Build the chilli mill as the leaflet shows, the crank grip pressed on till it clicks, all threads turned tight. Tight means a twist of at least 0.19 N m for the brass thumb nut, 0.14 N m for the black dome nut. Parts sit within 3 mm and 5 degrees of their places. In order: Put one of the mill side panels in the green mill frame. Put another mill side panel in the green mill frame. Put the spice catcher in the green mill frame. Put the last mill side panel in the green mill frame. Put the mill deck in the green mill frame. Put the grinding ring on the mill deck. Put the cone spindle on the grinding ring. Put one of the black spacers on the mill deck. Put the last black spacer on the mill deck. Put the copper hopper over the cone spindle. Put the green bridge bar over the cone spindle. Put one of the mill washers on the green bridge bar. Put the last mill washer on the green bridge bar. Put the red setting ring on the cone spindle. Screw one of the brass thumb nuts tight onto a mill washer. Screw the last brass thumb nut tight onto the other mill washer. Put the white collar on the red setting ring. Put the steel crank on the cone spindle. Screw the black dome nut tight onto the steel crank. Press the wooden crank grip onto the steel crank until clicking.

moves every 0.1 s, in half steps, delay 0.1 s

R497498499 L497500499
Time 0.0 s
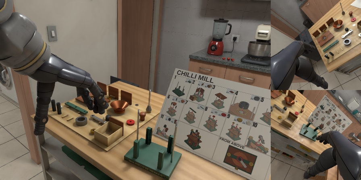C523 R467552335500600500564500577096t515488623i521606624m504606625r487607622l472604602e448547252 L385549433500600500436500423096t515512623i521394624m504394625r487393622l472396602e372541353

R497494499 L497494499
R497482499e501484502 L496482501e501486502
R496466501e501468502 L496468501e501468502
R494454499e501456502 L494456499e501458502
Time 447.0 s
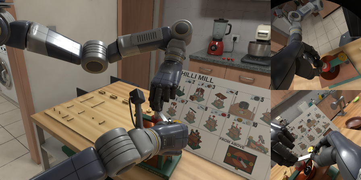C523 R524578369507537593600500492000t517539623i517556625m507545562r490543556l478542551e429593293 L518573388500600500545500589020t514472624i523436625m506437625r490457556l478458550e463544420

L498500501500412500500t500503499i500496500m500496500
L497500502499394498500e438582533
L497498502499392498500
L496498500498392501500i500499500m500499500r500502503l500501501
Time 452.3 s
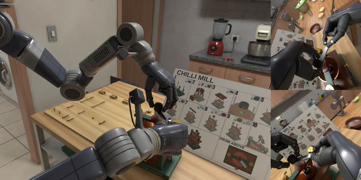C523 R524578369508537593600500492000t517539624i517556625m507545562r490543556l478542551e430593293 L519573388500600500406500533028t515474624i524433625m507431625r490458559l478460553e442572421

L500500500500392500500r500501505l500500503
L500500500500394500500t500497500i500503500m500504500r500501505l500501503
L500500500500406500500t500496500i500504500m500505500
L499500503501418502500m500505500
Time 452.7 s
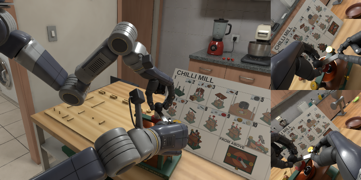C523 R524578369508537593600500492000t517539624i517556625m507545562r490543556l478542551e430593293 L519573388501600499410500456025t515473624i524433625m506433625r490460565l478461559e446573413

L499500503501432502500t500499500i500499500m500501500l501500500e529484447
L498500501501462502500t501496499i499500500m500501499r500500499l501500499
L498500501501500502500t502491498i499502499m500503498r500500497l501500497
L499500503500552500500
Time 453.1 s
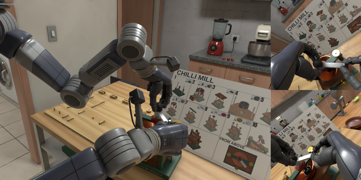C523 R524578369507537593600500492000t517539624i517556625m507545562r490543556l478542551e430594293 L519573388500600500434500425023t514473624i524434625m506435625r490460566l479461559e451570403

L498500501500592500500t501496499i500501500m500501500r500500497l501500497
Rt497517493 L498498501500606500500t500495499r500500497l501500497
L498498501500608500500t499494499i500501500m500501500
L498500501499610498500i500502499m500502499r500500497l500500498
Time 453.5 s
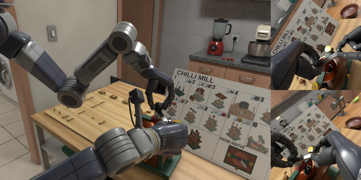C523 R524578369508537593600500492000t516539624i516556625m507545562r490543556l478542551e430594293 L519573388499600500402499482021t516472624i523435625m506436625r490460561l479461555e445574411

L498500501499610498500t499493498i500503499m500503498r500499497l500500498
L500498500499608498500t499492497l500499498
L500498500500608500500r500499498
L500498500500610500500t499490497i499504499m500504499r500499498l500499499
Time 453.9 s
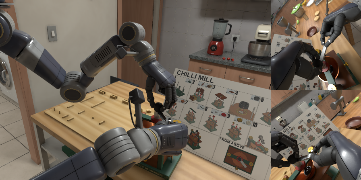C523 R524578369508537593600500492000t516539624i516556625m507545562r490543556l478542551e430594293 L518573388500600501414500552020t516471624i524436625m506436624r490460558l479461553e443573419

L500498500497610499500t498490498l500499499
L500498500497608499500r500499499
L500498500500606500500r500499499l500499499
L500498500500596500500
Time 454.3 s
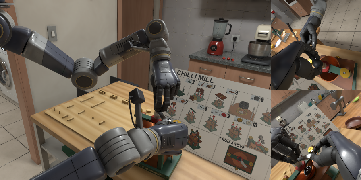C523 R524578369508537593600500492000t516539624i516556625m507545562r490543556l478542551e430594293 L518573388500600500490500600019t516470624i523436625m506436625r490459557l478459552e452561423

L499500498498586501500
L499500498500566500500t497491498i500505499r499498499e540432485
L499498498500534500500
hold
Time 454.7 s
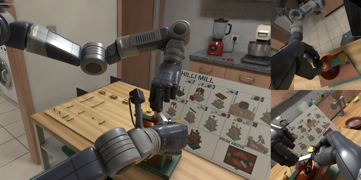C523 R524578369508537593600500492000t516539624i516556625m507545562r490543556l478542551e430593293 L519573388501600500542500591019t516470624i524436625m506436625r490458556l478459551e462546420

hold
L497498499501498502500t497493498i499504499m500503499
L497498499501488502500t499497500i500501500m500501500
L497500499500452500500t500501500i500499500m500499500
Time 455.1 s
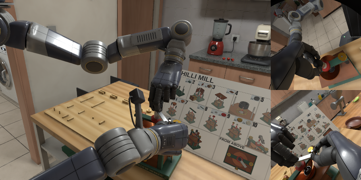C523 R524578369508537593600500492000t516539624i516556625m507545562r490543556l478542551e430593293 L519573388500600500545500589019t515470624i524436625m506436625r490457556l478458551e463544420

L498500501500414500500t501502500i500498500m500498500
L498500501500396500500t501502500i500497500m500496500
L497500499498392501500i500497500m500497500e439574519
L497498499498392501500i500499500
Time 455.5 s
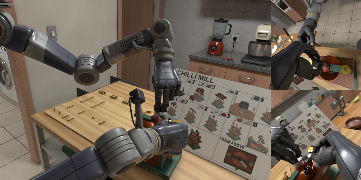C523 R524578369508537593600500492000t516539624i516556625m507545562r490543556l478542551e430593293 L519573388500600501491499600024t516473625i524434625m506434625r490457556l478458551e454557424

L497498499500392500500t500501500
L497500499500392500500m500499500r500501502l500501501
L499498498498392501500
L499498498498392501500i500499500r501503504l501503503
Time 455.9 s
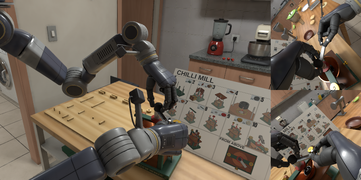C523 R524578369508537593600500492000t516539624i516556625m507545562r490543556l478542551e430593293 L519573388500600500415500552027t516474625i524433625m506432625r490457557l478459551e443570424

L500500500500392500500r500502505l501501505
L500502500501392502500t499501500r500501504l501501504
L500500500501394502500t499495500i500503501m500503501r500500506l500500506
L500498500501408502500m500504501
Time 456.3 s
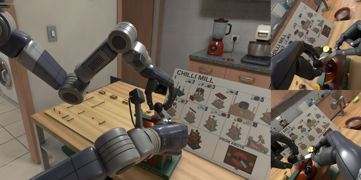C523 R524578369508537593600500492000t516539624i516556625m507545562r490543556l478542551e430593293 L519573388500600499401500483028t516475625i524432625m506432625r490460561l478461556e444573416

L498500501501422502500i500504500m500504500
L498500501501432502500t501495499i499500499m500500499l501500500e528484450
L500500500501458502500t502496500i500502500m500501500l501500500e516494457
Rt496517493 L500500500501492502500t503496499i500501500m500501500
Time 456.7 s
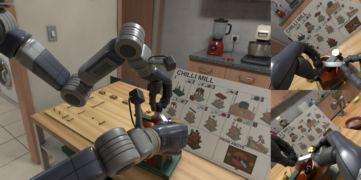C523 R524578369508537593600500492000t516539624i516556625m507545562r490543556l478542551e430593293 L519573388501600499430500428022t513473625i524436625m506436625r490460566l478461560e450570406

L499500503501542502500t503496499i500499500m501500500
L499500503501586502500t502492498i499501499m500502499l500500499
L497500502500604500500t501489497i499502499m500503498r500500497l500500497
L498500501500610500500t500487497i499504499m499505498l501500497
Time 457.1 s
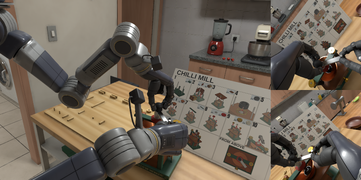C523 R524578369508537593600500492000t516539624i516556625m507545562r490543556l478542551e430593293 L519573388500600500409500458021t516472625i523436625m507435625r490460566l479461559e447573408

L498500501500610500500t499488497i500504499r500500497
L498498501500610500500t498488497r500500497l501499497
L501498502499610498500m500505498
L501498502499610498500t496490497r500500497
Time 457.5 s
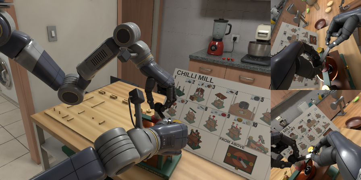C523 R524578369508537593600500492000t516539624i516556625m507545562r490543556l478542551e430593293 L518573388499600501408499538017t518469624i524437625m506436625r490460561l479461555e442574417

L502498503499610498500t495490497r500500497l500500498
L502500503499612498500
L503500501497612499500t493490497r500499497l500500498
L503498501498610501500
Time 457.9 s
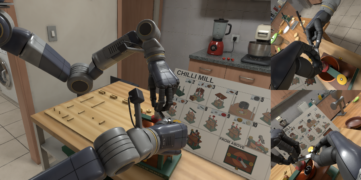C523 R524578369508537593600500492000t516539624i516556625m507545562r490543556l478542551e430593293 L518573388500600501456499590017t519469624i524438625m506436625r491460559l479460553e449566422

L503498501499604498500
L503500498499600498500t491491497r499499499l500499499
L502498496497574499500e542426484
L502498496497534499500
